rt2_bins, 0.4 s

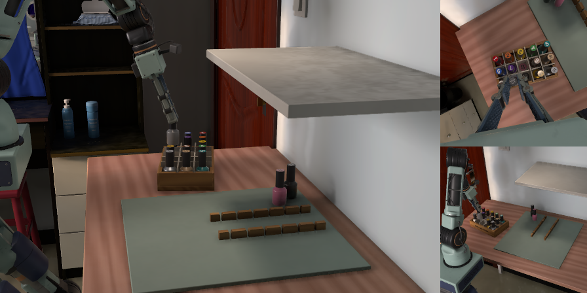R 470 191 167, 33 -7 -94, -20 -98 1, 20. Base. Camera 290 -1277 536, 20 93 -30, 98 -21 0

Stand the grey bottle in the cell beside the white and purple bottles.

0 127 131 123 126 126 130 232 128 128 128
